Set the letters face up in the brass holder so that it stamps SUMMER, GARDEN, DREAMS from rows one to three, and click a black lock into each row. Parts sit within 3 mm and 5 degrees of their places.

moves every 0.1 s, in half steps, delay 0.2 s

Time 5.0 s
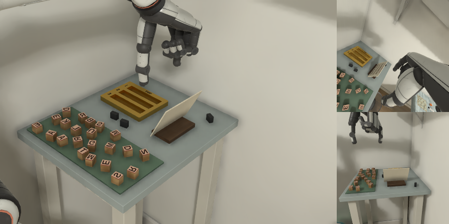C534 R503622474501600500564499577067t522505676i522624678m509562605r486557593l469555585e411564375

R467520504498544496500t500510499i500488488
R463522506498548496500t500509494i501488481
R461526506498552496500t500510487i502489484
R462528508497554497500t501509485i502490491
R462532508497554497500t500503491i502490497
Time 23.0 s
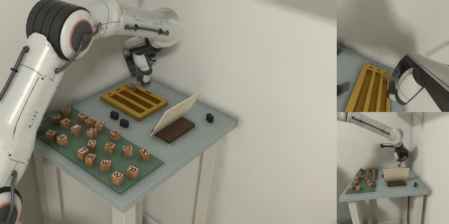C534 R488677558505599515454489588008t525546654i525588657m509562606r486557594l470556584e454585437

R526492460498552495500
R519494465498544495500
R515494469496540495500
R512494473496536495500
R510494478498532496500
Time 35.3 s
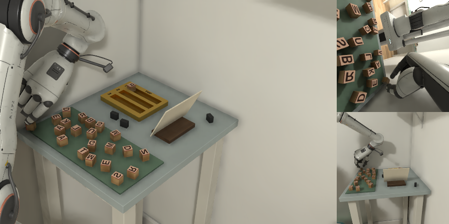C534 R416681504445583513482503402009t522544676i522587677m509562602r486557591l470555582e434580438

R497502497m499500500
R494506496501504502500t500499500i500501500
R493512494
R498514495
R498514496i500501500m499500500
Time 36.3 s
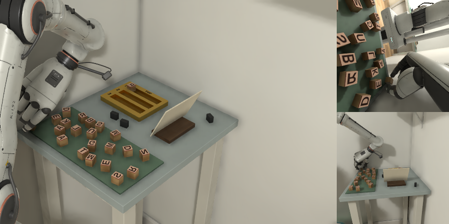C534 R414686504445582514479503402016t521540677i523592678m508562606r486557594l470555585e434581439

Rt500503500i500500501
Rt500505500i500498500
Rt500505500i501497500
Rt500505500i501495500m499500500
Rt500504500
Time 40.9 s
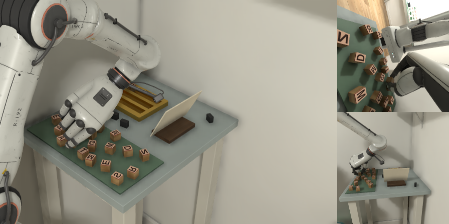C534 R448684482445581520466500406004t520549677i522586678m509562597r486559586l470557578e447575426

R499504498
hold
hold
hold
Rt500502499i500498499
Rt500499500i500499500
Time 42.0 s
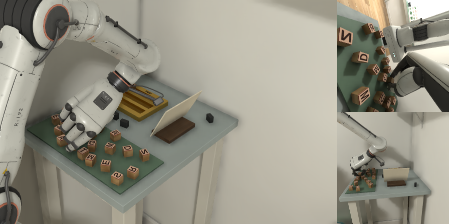C534 R448686483445581520466500406007t519547677i522588678m509562597r486559586l470557578e447576427

Rt501498500i500501500m500500503r500500503l500500502
Rt502499500i500499500m500500503
Rm500500503r500500503l500500502
Rm500500503r499500503l500500502
Rm500500503l500500502
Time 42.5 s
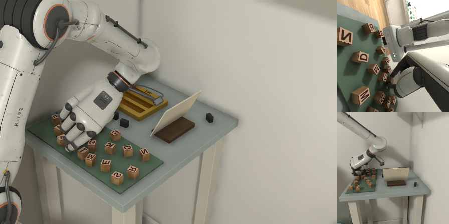C534 R448686483445581520466500406011t521544677i522589679m509562600r486559589l469557580e447576427

Rm500500503r500500503l500500502
Rm500500503r500499502
Rr500499502l501499501
R499494498l501499501
R499486498l501499501
R501474497500498500500l501499501
R504460498500494500500
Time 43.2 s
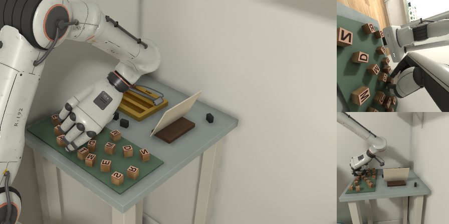C534 R448686483445581520466500406010t521544677i522589679m509561605r486557593l469556583e447576427

R510458498500482500500t500498500i499502500
R517466499500468500500
R523474498498454501500
R525480497498446501500
R526484499498444501500
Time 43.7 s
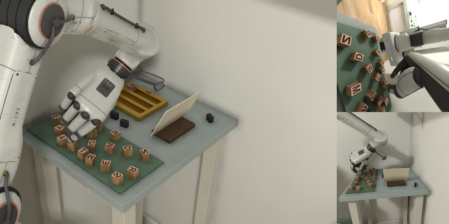C534 R451677482443581513479501402012t521542677i521590679m509562605r486557593l470555584e445575427

R526486499496442502500
R523488498496442502500
R521490497498442501500
R521490497499442498500
R519490498499442498500
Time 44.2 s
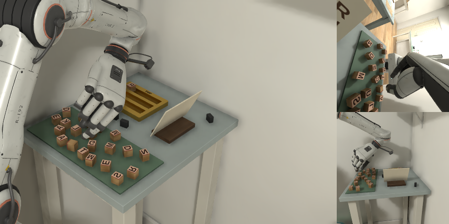C534 R458672480444580481531499405013t521542677i521590679m509562605r486557593l470555584e443579434

R517492499497444499500
R517492499497444499500
R516494497500442500500
R514494496502442499500
R512492497501444497500
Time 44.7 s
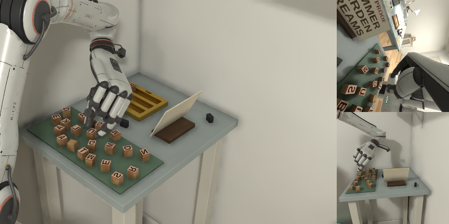C534 R464670478461580454575498434013t521542677i521590679m509562605r486557593l470555584e436578435

R510492498499444498500
R507494497500444500500
R506496495502444499500i500501500m499500500
R506496493502444499500
R504496494502444499500
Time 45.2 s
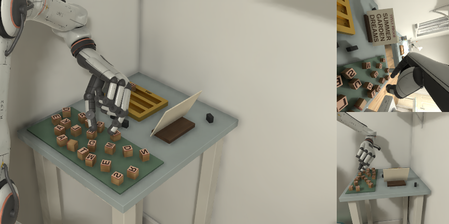C534 R469668477490579440598498482013t521542677i521590679m509562605r486557593l470555584e429572425

R501496493504444498500i500501500
R501496493504444498500
R499496492502444499500i500501500m499500500
R496498491502444499500
R496498491502444499500i500501500
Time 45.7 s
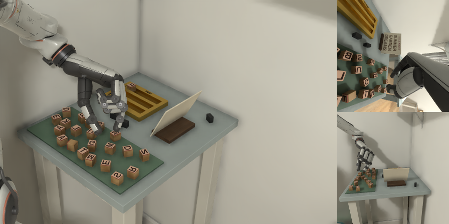C534 R471668477523579444594497535013t521542677i522590678m508562605r486557593l470555584e424565407

R494498492503446501500i501501500
R490500493503446501500m499500500
R488500492503444501500
R476502495503446501500m499500500
R458506499503450501500i500501500
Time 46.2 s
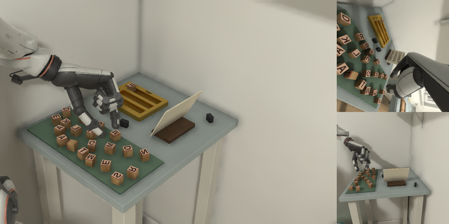C534 R471668476549579463563497578013t521542677i523590678m507562606r486557593l470555584e424563383

R438514508503462501500i501501500
R418522517
R413528522i501501500m499500500
R424532521499502503500
R443534515
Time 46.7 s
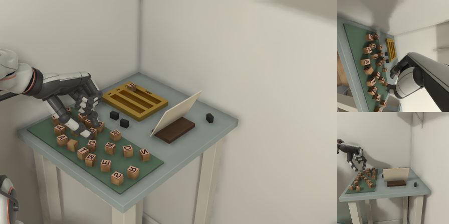C534 R458670479560579486529495596014t521542677i525590678m507562606r486557593l470555584e427565368

R462532508
R480526505m499499499
R494516501
R500510500
Rm499500500
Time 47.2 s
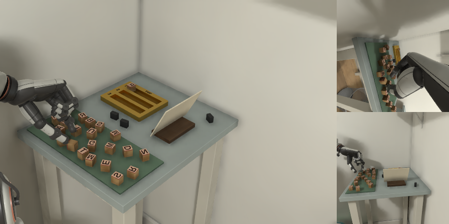C534 R443679483560579485529496595014t521542677i525590678m506562606r486557593l470555584e425563383

Ri500501500
Ri501501500m499500500
Rm498500500
Ri501501500
hold
Rm499500500
Ri500501500m498500500
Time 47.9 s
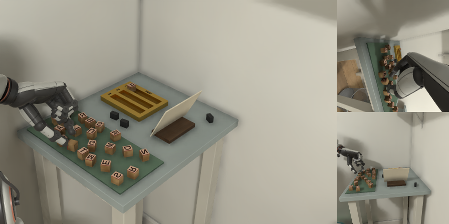C534 R443680483559579485530496595013t521542677i528590678m503562606r486557594l470555584e425563384

Ri501501500
hold
R502502499i501501500m498500500
R504506500502502499500
R504510500501504497500
R504514500
R503516501500502500500
R502516499
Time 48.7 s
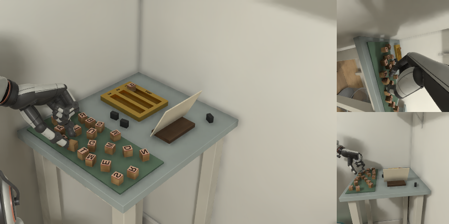C534 R444682483560579484531495595013t521542677i530590678m502562606r486557594l470555584e424563386

R502512499
R501508497
R501504497
hold
hold
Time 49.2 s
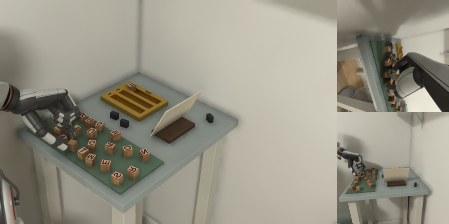C534 R444685483559579484532495595013t521542677i530590678m502562606r486557594l470555584e423563389

Rt500504500i499504500
Rt500506500i499502500
Ri499502500
Rt500506499i499502500
Rt500505499m499500500
Rt500505500
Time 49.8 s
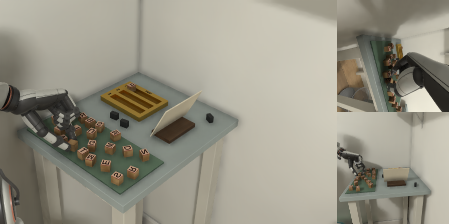C534 R444686483559579484532495595009t521547677i531592678m501562606r486557594l470555584e423563389

Ri499507500
Rt500503500
Rt500504500i499506500
Rt500504500i499506500
Ri499506500
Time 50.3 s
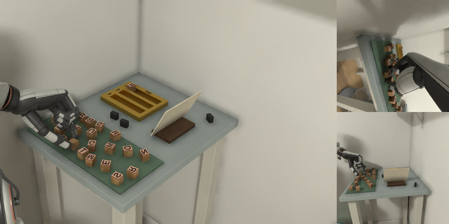C534 R444686483559579484532495595007t521553677i530600678m501562606r486557594l470555584e423563389

Rt500504500i499506500
Rt500499500i499504500
Rt500502499i499499500m500500497r499500498l500500499
Rt500501500i499502500m500500499r499500500l500500501
Rt500503500i499499500m501500500l500500501
